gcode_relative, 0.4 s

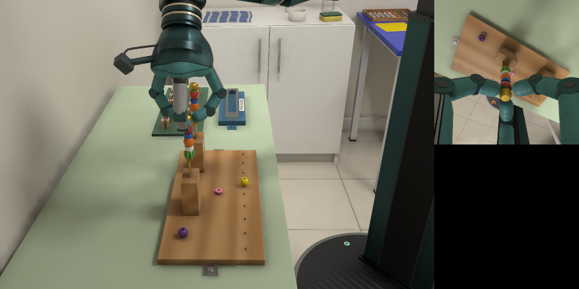R 605 -63 185, 0 -1 -100, -63 -77 1, 19, tips 0 -18 136, 15 9 136, -16 9 136. Base. Camera 927 484 504, -50 -71 -49, -81 58 -3

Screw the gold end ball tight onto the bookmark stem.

G91 G1 X0.7 Y0.5 Z-0.2 A0.2 B0.0 C37.7 S20.1
M100 (thumb) 0.0 -1.4 1.2
M100 (index) 1.0 1.2 1.1
